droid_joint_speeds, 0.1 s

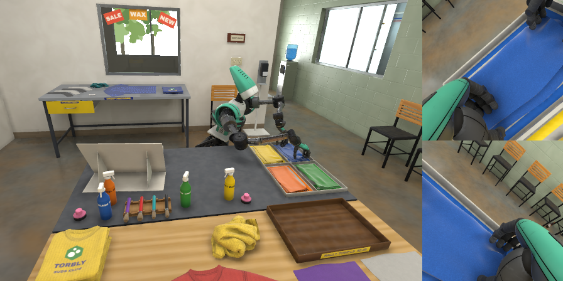R joints 79 49 -50 81 88 -67 -24, 654 -220 26, 2 10 -100, 68 73 9, 56, tips 15 13 125, 21 84 126, 4 84 125, -13 84 122, -28 86 109. L joints 118 8 -97 92 84 -86 116, 494 -106 32, -24 -27 -93, -83 -45 34, 29, tips 15 -25 124, 21 -69 125, 5 -69 126, -12 -70 122, -27 -71 109. Torso joints 132. Base. Camera 748 -1860 806, -39 82 -41, 90 44 4

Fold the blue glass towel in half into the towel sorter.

[0.03, -0.06, -0.02, -0.08, -0.01, -0.04, -0.01, 0.29, 0.000, -0.024, -0.003, 0.000, 0.000, 0.000, 0.000, 0.000, 0.000, 0.000, 0.011, 0.000, 0.000, 0.000, 0.000, 0.00, 0.00, 0.00, 0.00, 0.00, 0.00, 0.00, 0.68, 0.000, 0.000, 0.000, 0.000, 0.000, 0.000, 0.000, 0.000, 0.000, 0.000, 0.000, 0.000, 0.000, 0.000, 0.000, 0.000, 0.000, 0.000, 0.00]
